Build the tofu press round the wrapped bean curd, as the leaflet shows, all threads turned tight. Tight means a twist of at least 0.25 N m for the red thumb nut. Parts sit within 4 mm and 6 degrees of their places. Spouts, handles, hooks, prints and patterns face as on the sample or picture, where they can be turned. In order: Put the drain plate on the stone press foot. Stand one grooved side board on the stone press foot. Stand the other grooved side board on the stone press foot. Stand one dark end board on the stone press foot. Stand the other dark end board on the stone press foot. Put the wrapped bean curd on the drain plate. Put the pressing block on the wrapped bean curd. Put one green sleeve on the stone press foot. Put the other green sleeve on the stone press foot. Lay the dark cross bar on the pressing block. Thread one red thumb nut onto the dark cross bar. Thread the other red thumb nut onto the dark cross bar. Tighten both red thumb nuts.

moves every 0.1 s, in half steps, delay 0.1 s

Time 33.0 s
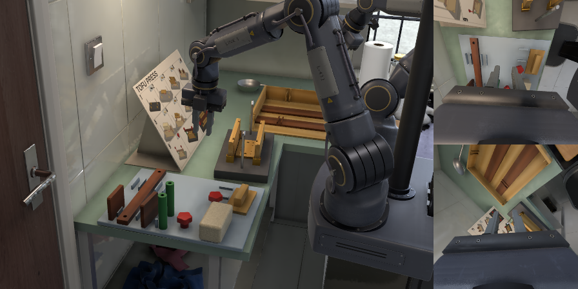C527 R595624659459585533543550425029e676568586 L494652566496600505595505470026e553557522

L423516404478504505500
L425522405477504507500
L428530410478506505500
L432544413478506505500
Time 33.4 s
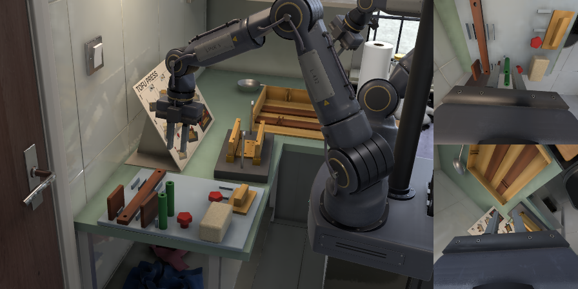C527 R595624659459585533543550425029e676568586 L478656546492599489594504466026e546561522

L440554422478504505500
L453564437479504504500
L470564458485504503500
L485552478489502504500
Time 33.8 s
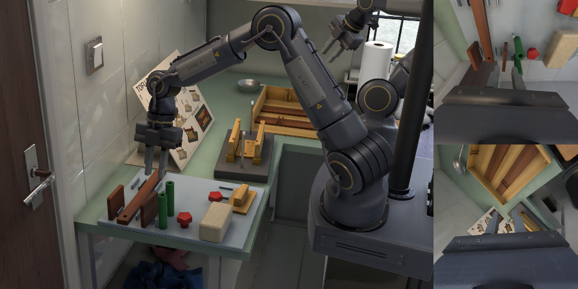C527 R595624659459585533543550425029e676568586 L466668532490596475593500463026e536568526

L495534491493502502500
L501514498
L501504498
hold
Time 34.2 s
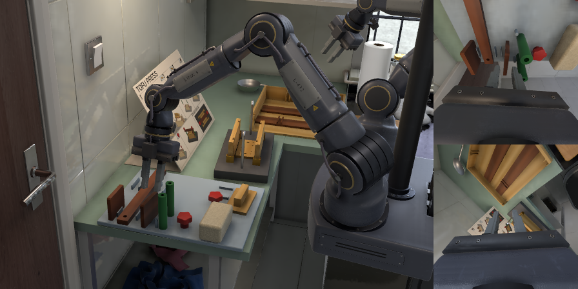C527 R595624659459585533543550425029e676568586 L465675530488595471592500461026e533573530

hold
hold
hold
L503498500
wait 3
L501510496
L499522492
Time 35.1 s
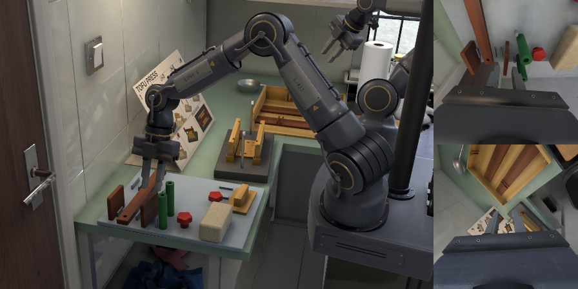C527 R595624659459585533543550425029e676568586 L465675530488595471592500461026e533573530

L498536486
L497544485499500502500
L498540486
L497528490500500500482
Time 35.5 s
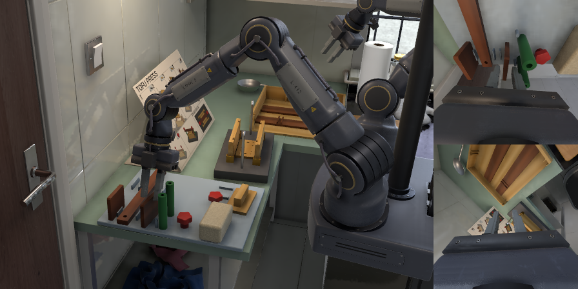C527 R595624659459585533543550425029e676568586 L464682528488595471592500462026e530576531

L498514493
L501506496
hold
hold
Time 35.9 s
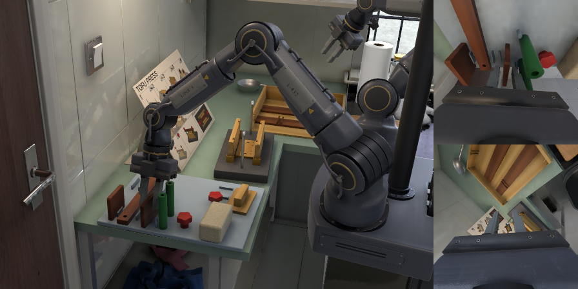C527 R594624659459585533543550425029e676568586 L464686527488595471592500462024e528579532

hold
hold
hold
L501488498
L501474498
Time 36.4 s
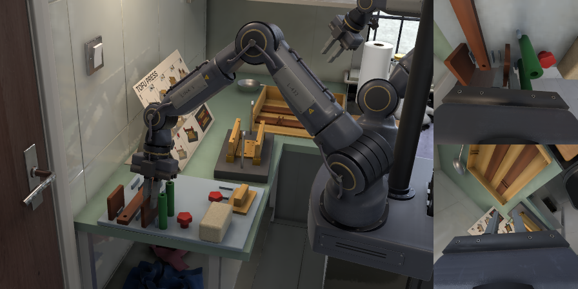C527 R594624659459585533543550425029e676568586 L464686527488595471592500462009e529579532

L501450498500506500500
L502428501500512500500
L504406508500520500500
L510398516500524500500
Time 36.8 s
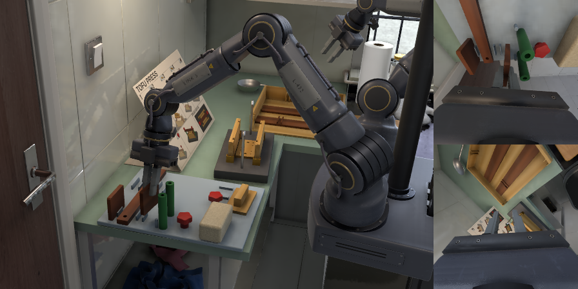C527 R595624659459585533543550425029e676568586 L464674528486595472590500456009e532573529

L521400532500526500500
L530410549500528500500
L542428569500530500500
L551454581500528500500
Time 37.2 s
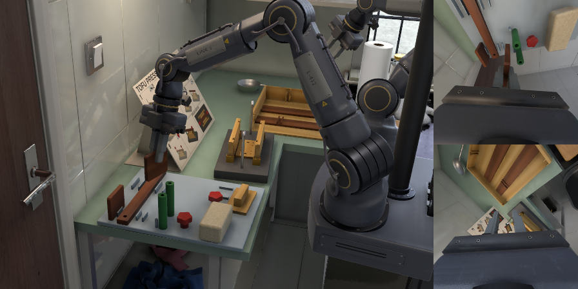C527 R595624659459585533543550425029e676568586 L470653538480595476578500437009e545561523

L558476592500528500500
L561492594500528500500
L561500597500528500500
L559502596500528500500
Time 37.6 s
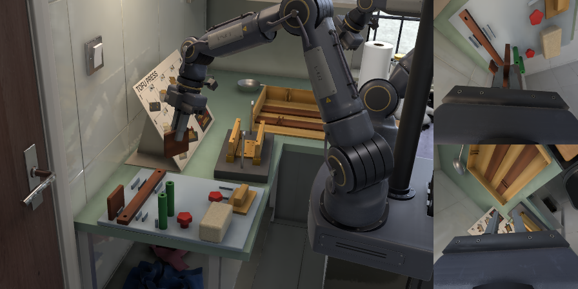C527 R595624659459585533543550425029e676568586 L482650558476595480563500422009e553560527

L558502594500528500500
L561502597500528500500
L562502595500528500500
L561502594500528500500
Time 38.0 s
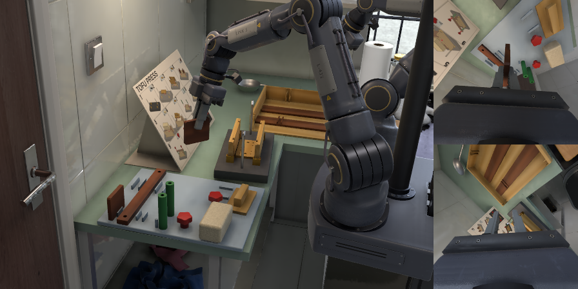C527 R595624659459585533543550425029e676568586 L495650578472595485546499411009e559561534

L558502594503528500500
L561502597503530500500
L561502597500530500500
L561502594500528500500
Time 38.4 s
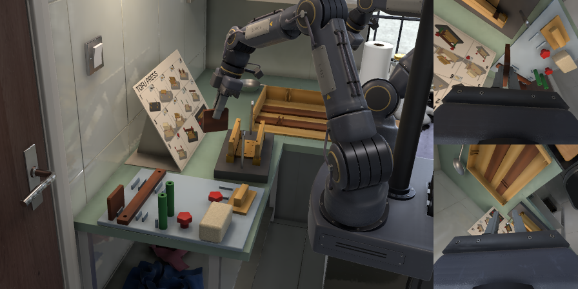C527 R595624659459585533543550425029e676568586 L506651596469595491529500404009e562564540

L561502594500528500500
L561500597503528500500
L559502596501528498500
L559504596500528500500
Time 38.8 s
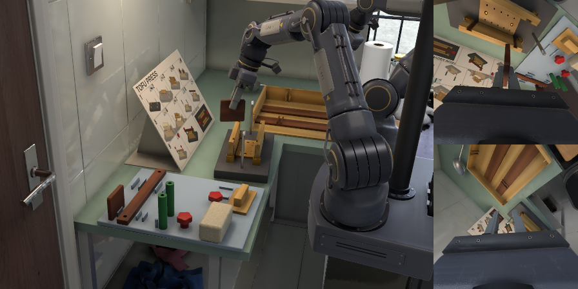C527 R595624659459585533543550425029e676568586 L519651616468595497509500400009e566569549

L558510592502528501500
L554514583502526501500
L543520565500522500500
L528526542500516500500
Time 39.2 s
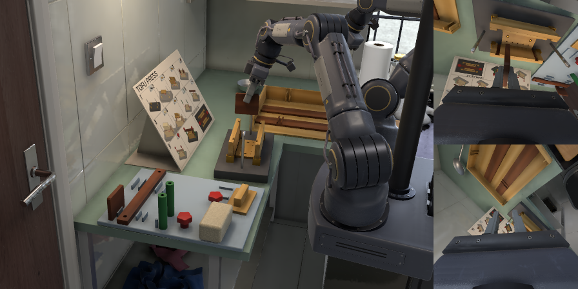C527 R595624659459585533543550425029e676568586 L531655636468595503488499401009e570582561

L514526518
L505524504503504500500
L500516497
L500510497
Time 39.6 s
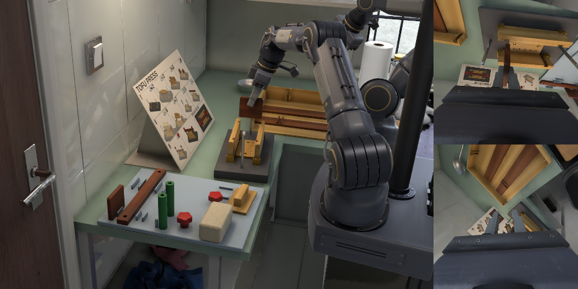C527 R595624659459585533543550425029e676568586 L533660639468595505484500401009e570584562

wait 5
L500498497
hold
hold
L498508496
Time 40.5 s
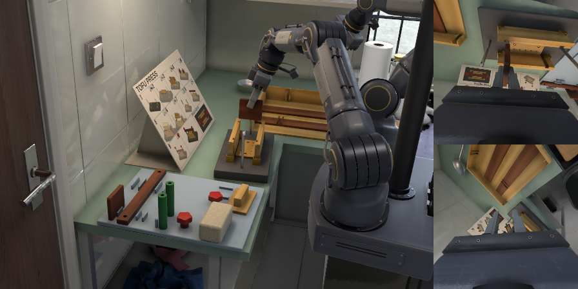C527 R595624659459585533543550425029e676568586 L533661639469595505484500401009e570584563

L498516496
L499526494
L500530497
L501542498
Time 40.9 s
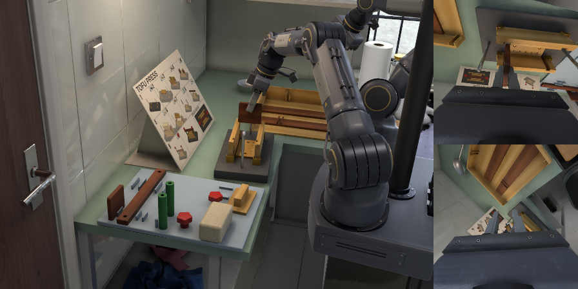C527 R595624659459585533543550425029e676568586 L533665639469595505484500401009e570585563

L501552498
L502556497
L501556496
L500540497
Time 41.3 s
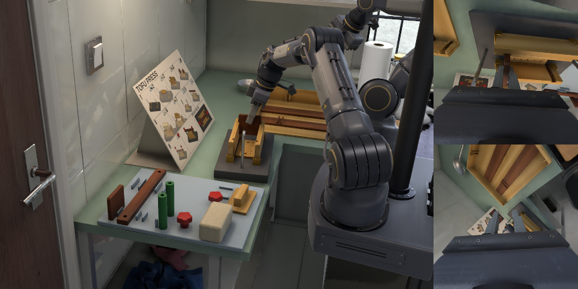C527 R595624659459585533543550425029e676568586 L533676639469595505484500401009e570589565

L501526498
L501512498
hold
hold
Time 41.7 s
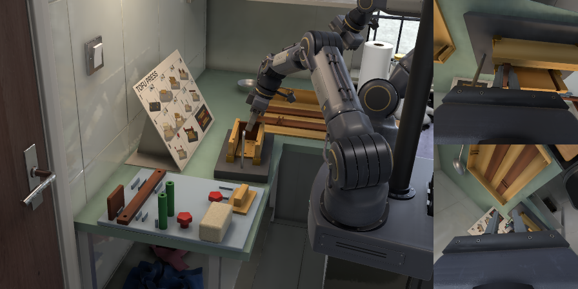C527 R595624659459585533543550425029e676568586 L533681639468595505484500401009e570592567

L500500497500500500516
hold
hold
L501498498
hold
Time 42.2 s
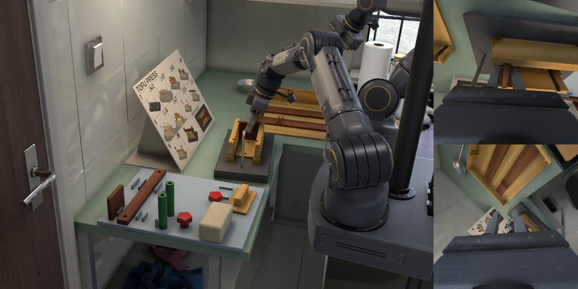C527 R595624659459585533543550425029e676568586 L533681639469595505484500401025e570592567

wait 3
L500488497
L500474497
L500456497500498500500
L499446494498494499507
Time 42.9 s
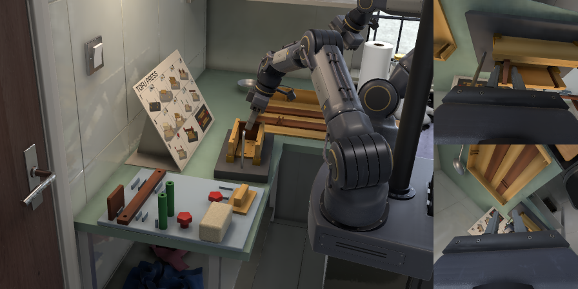C527 R595624659459585533543550425029e676568586 L533678639469595505484500401025e570591566

L486448482498488499500
L469458465498482499500
L449470442497474498500
L434478425497468498500
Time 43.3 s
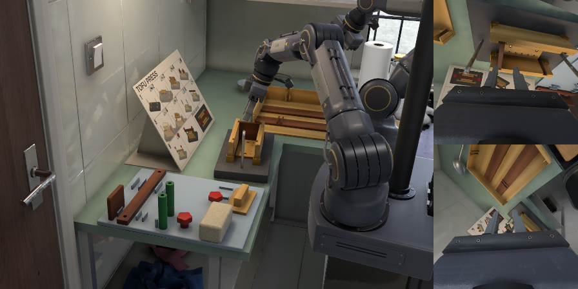C527 R595624659459585533543550425029e676568586 L527667632469595500497499400032e568585562

L425486415496466499500
L426490413496466499500
L424494412496466499500
L425498415494466501500
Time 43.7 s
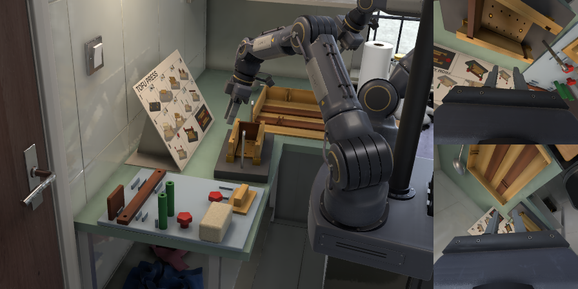C527 R595624659459585533543550425029e676568586 L511665615472595490521496402032e561579556

L424500412493464502500
L426500413495466503500
L425502415495466503500
L423502414495466503500
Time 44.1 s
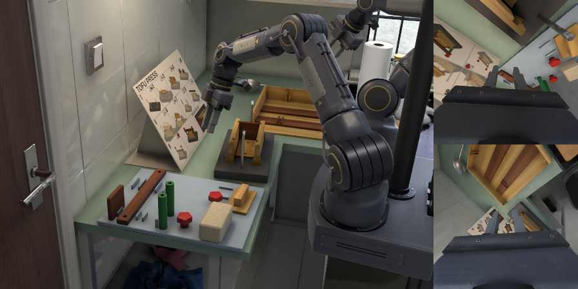C527 R595624659459585533543550425029e676568586 L495666597474594479545493411032e554578553

L423504414493466505500
L424504412495466506500
L426504413494466508500
L424504412494466508500
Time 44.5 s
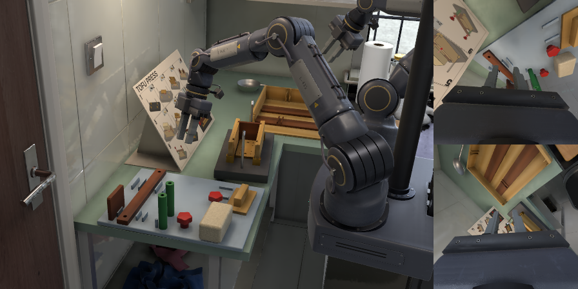C527 R595624659459585533543550425029e676568586 L481667582477593470563491423032e548580551

L425506415493468509500
L425506415493468509500
L425508415493468509500
L424508412494468511500
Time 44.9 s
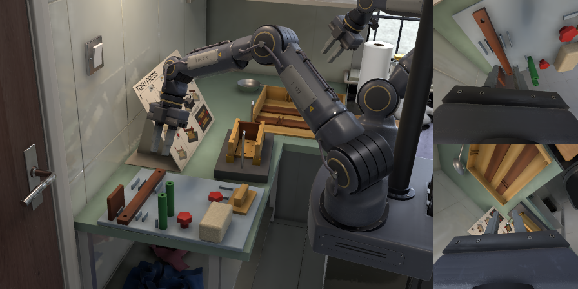C527 R595624659459585533543550425029e676568586 L464668565479589460580492441032e539585549

L427510414493468512500
L432512418493470512500
L439514429494474511500
L449514442494478511500
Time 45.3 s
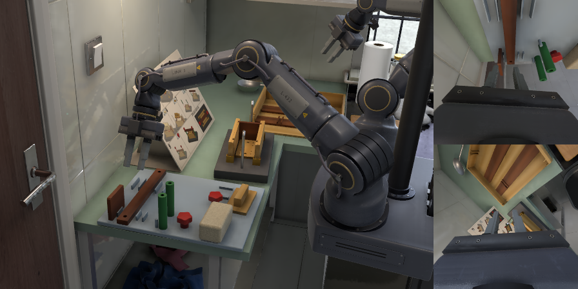C527 R595624659459585533543550425029e676568586 L449671548483586452592497461032e528593545

L469516462495486506500
L483514476496492505500
hold
L500500497
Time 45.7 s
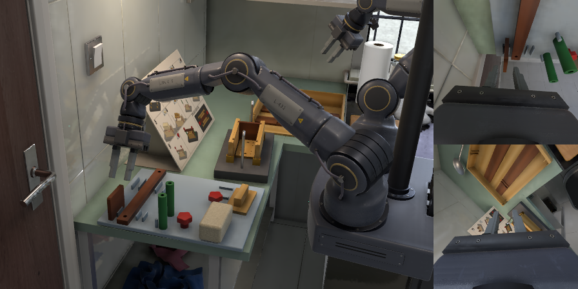C527 R595624659459585533543550425029e676568586 L443674541484584447595500470032e521601543

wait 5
L501500498
hold
hold
L501498498
L501500498
L499504494
L499512489
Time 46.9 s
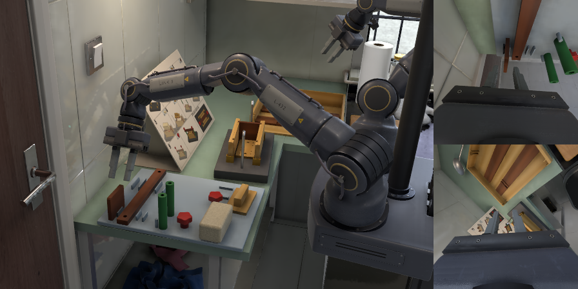C527 R595624659459585533543550425029e676568586 L443674541483583448595500470032e521601543

L498524480
L496532476
L494536475
L494534475
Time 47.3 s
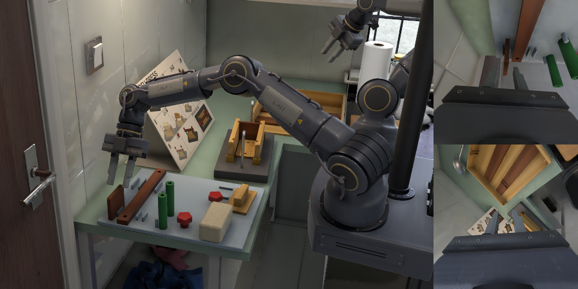C527 R595624659459585533543550425029e676568586 L442679538484583447595500470032e520602543

L496528479
L497518485500500500476
L499510492
hold
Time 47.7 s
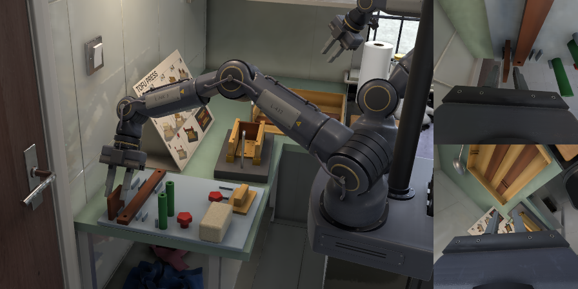C527 R595624659459585533543550425029e676568586 L441685534484583447595500470032e518605542

hold
hold
hold
hold
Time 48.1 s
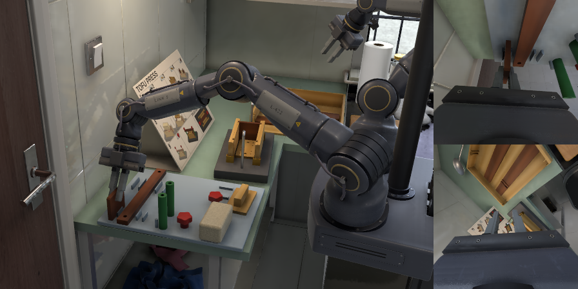C527 R595624659459585533543550425029e676568586 L441686533484583447595500470009e518605542

hold
L501488498
L501472498
L504450501502506501500
L509432505500514500500
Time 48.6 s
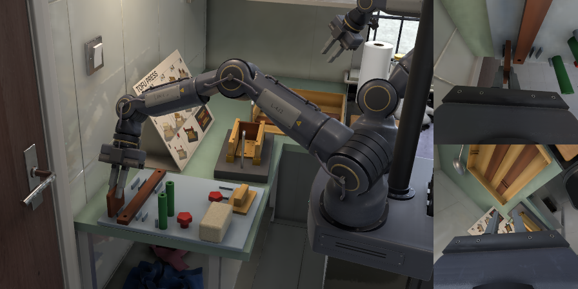C527 R594624659459585533543550425029e676568586 L441682533483583447595500470009e519604541

L525422520500522500500
L544422538500530500500
L561430551500534500500
L572438560500536500500
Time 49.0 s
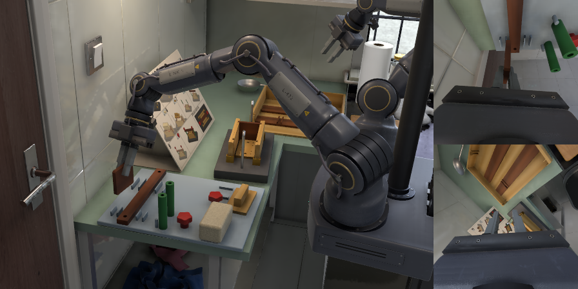C527 R595624659459585533543550425029e676568586 L447667539474584452588500453009e527589542

L577448564500534500500
L579452568500534500500
L583458569500536500500
L583462569500536500500
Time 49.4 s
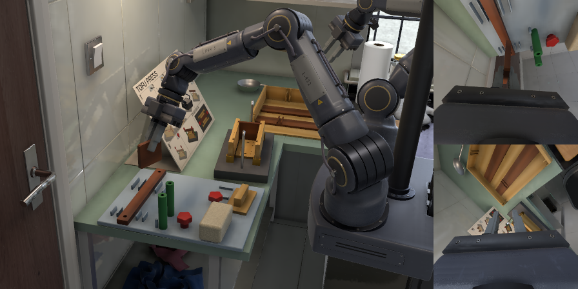C527 R595624659459585533543550425029e676568586 L463656553462583460574500432009e545574543

L583466569500536500500
L585468570500534500500
L587470571498536499500
L587472571500534497500
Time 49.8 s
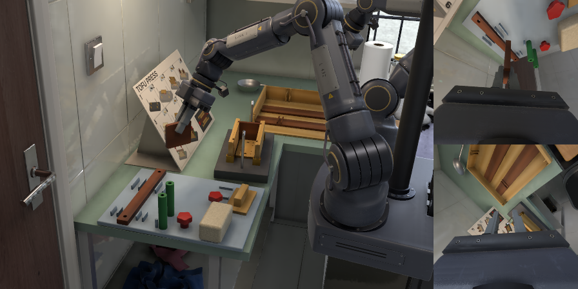C527 R595624659459585533543550425029e676568586 L481649568453583471553500415009e560565541

L585474570501534498500
L588476572500536500500
L588484570500534500500
L588488572500534500500
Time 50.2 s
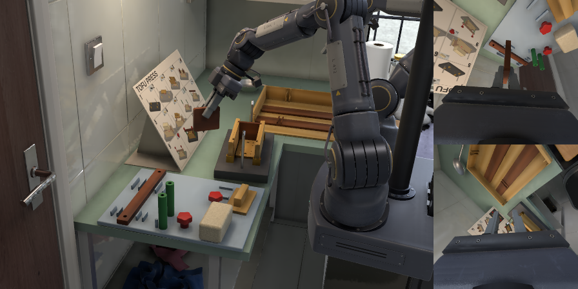C527 R595624659459585533543550425029e676568586 L499644583447583483530500405009e572560538

L588496572500536500500
L587506571500536500500
L582526567501534498500
L569542557501532498500
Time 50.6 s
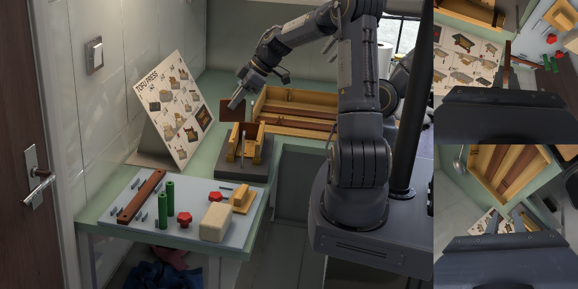C527 R595624659459585533543550425029e676568586 L518645599445583497505500400009e581559538

L549558539500528500500
L527562521500524500500
L509550507501514498500
L503534500501506498500
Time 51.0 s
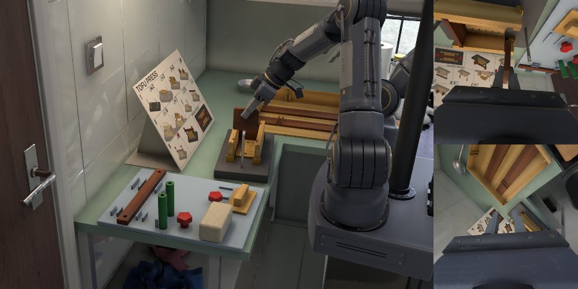C527 R595624659459585533543550425029e676568586 L527657606446584508485499401009e584563543

L501520498
L500510497
hold
hold
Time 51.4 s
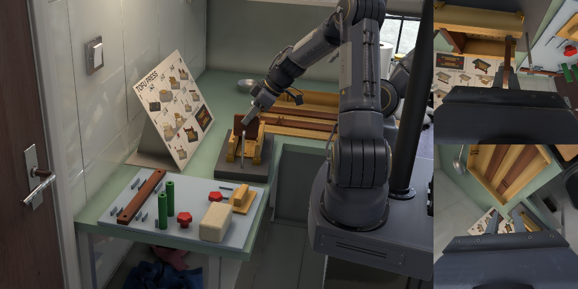C527 R595624659459585533543550425029e676568586 L527660606446584508485500401009e585564545

L500500497
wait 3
L500506497
L500516497
L500526497
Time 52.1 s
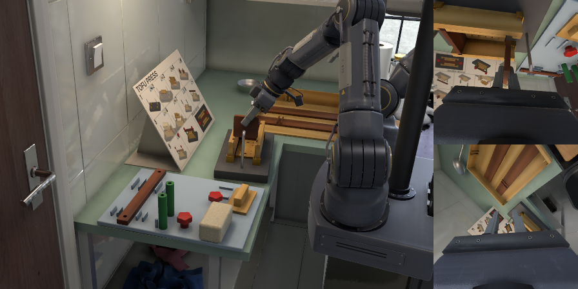C527 R595624659459585533543550425029e676568586 L527661606446584508485500401009e585564545

L500532500
L500542500
L500554497
L500558497
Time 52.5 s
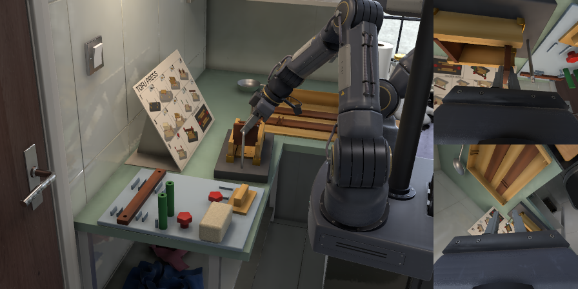C527 R595624659459585533543550425029e676568586 L526669606446584508485500401009e585567549

L500554497
L501540498
L501526498
L501510498
